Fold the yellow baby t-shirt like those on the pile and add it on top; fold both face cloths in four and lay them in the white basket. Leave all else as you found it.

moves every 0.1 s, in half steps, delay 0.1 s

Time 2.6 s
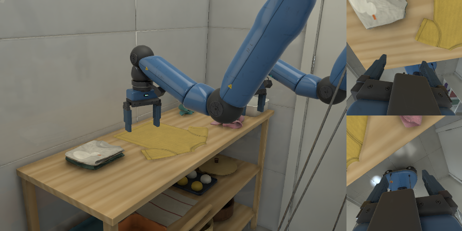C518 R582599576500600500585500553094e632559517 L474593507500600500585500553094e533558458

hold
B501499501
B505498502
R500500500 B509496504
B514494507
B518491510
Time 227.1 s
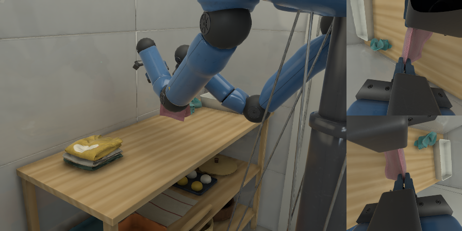C518 R511583587503578563548444567009e572578521 L492583601533583545451556433009e501566507

B513472499
B516464498
B519458498
B522452499
B524448499
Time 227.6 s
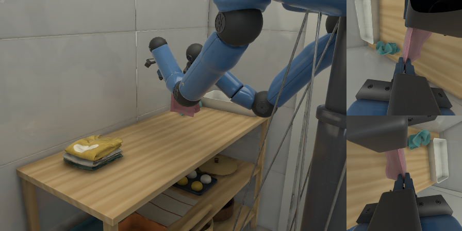C518 R524583604504578563548444567009e582578536 L505583619533583545451555433009e512566522

B526444498
R502500502 B528441498
B529438498
B529437498
B528438498
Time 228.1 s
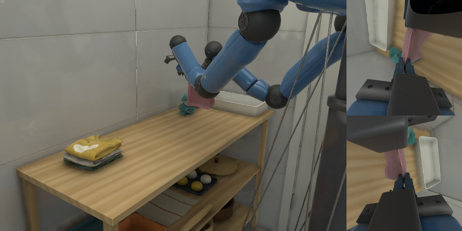C518 R546583634504578563549444567009e603578564 L526583648533583544451555433009e532566551

B528439498
B527441498
B526444499
B524448499
B522453498
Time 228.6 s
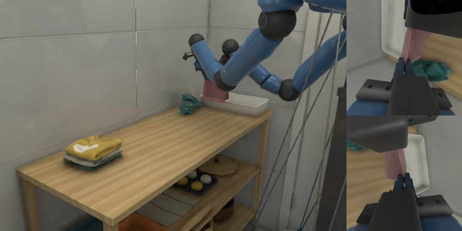C518 R568583664504578562549444567009e625578594 L548583678533583544450555433009e554566581

B519459498
B516466499
B513473500
B509480499
B505488499
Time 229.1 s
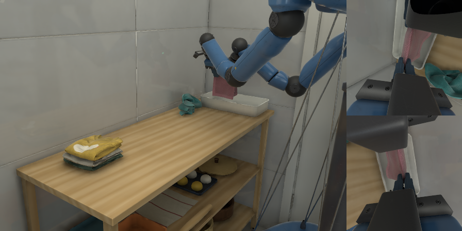C518 R581583681504578562550444566009e639578613 L562583696533583544450555433009e568566600

hold
hold
hold
hold
hold
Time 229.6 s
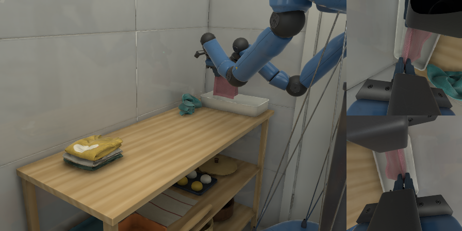C518 R582583682505578563550444566009e641578615 L563583697534583544450555434009e570566603

hold
hold
hold
hold
hold
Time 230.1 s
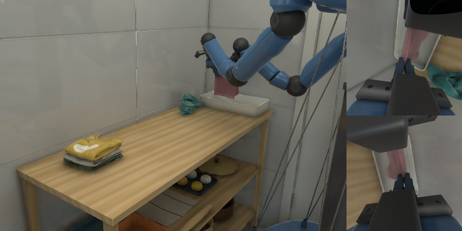C518 R583583683505578562550444566009e641578615 L563583697534583544450555433009e570566603

hold
hold
hold
hold
hold
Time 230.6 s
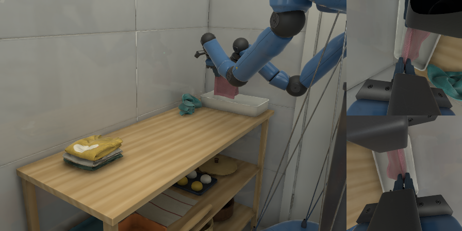C518 R582583683505578562550444566009e641578615 L563583697534583544450555433009e570566603

hold
hold
hold
hold
hold
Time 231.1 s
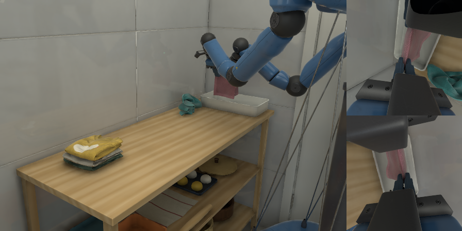C518 R582583683505578562550444566009e641578615 L563583697534583544450555433009e570566603

hold
hold
hold
hold
hold
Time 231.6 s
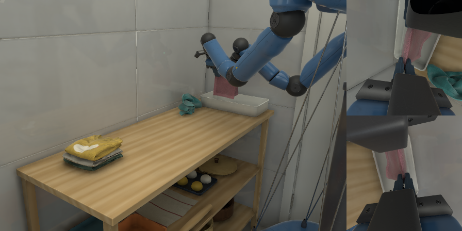C518 R582583683505578562550444566009e641578615 L563583697534583544450555433009e570566603

hold
hold
hold
hold
hold
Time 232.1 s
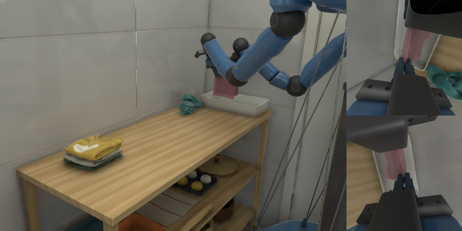C518 R582583683505578562550444566009e641578615 L563583697534583544450555433009e570566603

hold
hold
hold
hold
hold
